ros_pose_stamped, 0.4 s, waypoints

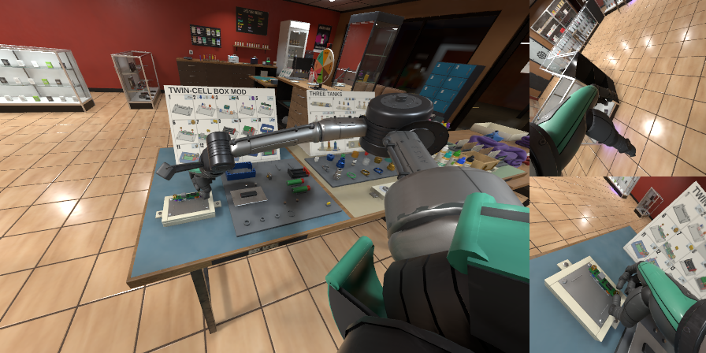R 534 -194 35, 5 1 -100, 100 -4 5, 4, tips 18 33 105, 19 60 108, 7 44 72, -10 41 65, -21 40 59. L 477 360 297, 0 0 -100, -85 -53 0, 96, tips 15 12 123, 21 -106 124, 4 -106 125, -13 -107 122, -28 -104 102. Base. Head -40 30. Camera 130 -58 400, 59 -56 -59, -64 -76 9
right_pose: {position: {x: 0.5343, y: -0.1939, z: 0.0354}, orientation: {x: 0.721, y: 0.692, z: 0.021, w: 0.017}}
right_gripper: {position: 0.0041}
right_thumb: {thumb_x: 0.0184, thumb_y: 0.0331, thumb_z: 0.1053}
right_index: {index_x: 0.0193, index_y: 0.0600, index_z: 0.1078}
right_middle: {middle_x: 0.0066, middle_y: 0.0443, middle_z: 0.0722}
right_ring: {ring_x: -0.0097, ring_y: 0.0408, ring_z: 0.0648}
right_little: {little_x: -0.0213, little_y: 0.0395, little_z: 0.0586}
left_pose: {position: {x: 0.4772, y: 0.3596, z: 0.2975}, orientation: {x: -0.875, y: 0.484, z: -0.001, w: 0.000}}
left_gripper: {position: 0.0960}
left_thumb: {thumb_x: 0.0151, thumb_y: 0.0120, thumb_z: 0.1231}
left_index: {index_x: 0.0211, index_y: -0.1057, index_z: 0.1242}
left_middle: {middle_x: 0.0040, middle_y: -0.1062, middle_z: 0.1253}
left_ring: {ring_x: -0.0125, ring_y: -0.1069, ring_z: 0.1215}
left_little: {little_x: -0.0281, little_y: -0.1044, little_z: 0.1022}
base: {forward: 0.0000, left: 0.0000, turn_left: 0.000}
head: {pan: -0.704, tilt: 0.522}

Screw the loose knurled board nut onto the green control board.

right_pose: {position: {x: 0.5345, y: -0.1941, z: 0.0353}, orientation: {x: 0.721, y: 0.692, z: 0.022, w: 0.017}}
right_gripper: {position: 0.0000}
right_thumb: {thumb_x: 0.0095, thumb_y: 0.0378, thumb_z: 0.1052}
right_index: {index_x: 0.0262, index_y: 0.0538, index_z: 0.1074}
right_middle: {middle_x: 0.0066, middle_y: 0.0443, middle_z: 0.0715}
right_ring: {ring_x: -0.0097, ring_y: 0.0407, ring_z: 0.0642}
right_little: {little_x: -0.0209, little_y: 0.0396, little_z: 0.0577}
left_pose: {position: {x: 0.4776, y: 0.3601, z: 0.2974}, orientation: {x: -0.875, y: 0.484, z: -0.001, w: 0.000}}
head: {pan: -0.694, tilt: 0.525}
